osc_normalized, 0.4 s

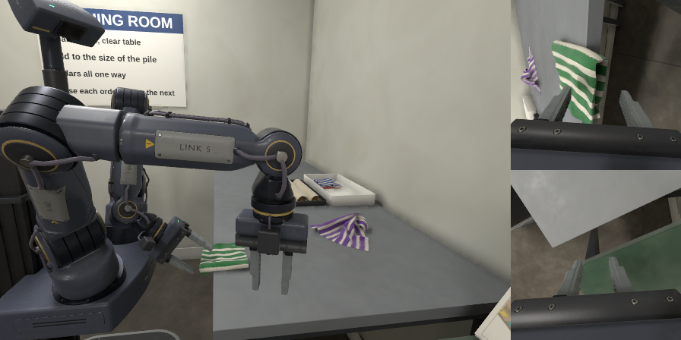R 469 -422 114, 0 0 -100, 94 -34 0, 38. L 333 -142 4, 79 0 -62, -62 0 -79, 70. Base. Camera 381 -817 401, 14 96 -22, 99 -14 1

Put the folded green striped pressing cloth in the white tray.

[0.000, 0.000, 0.000, 0.000, 0.000, 0.000, 0.32, 0.151, -0.005, -0.028, 0.003, 0.002, 0.000, -0.47, 0.000, 0.000, 0.000]
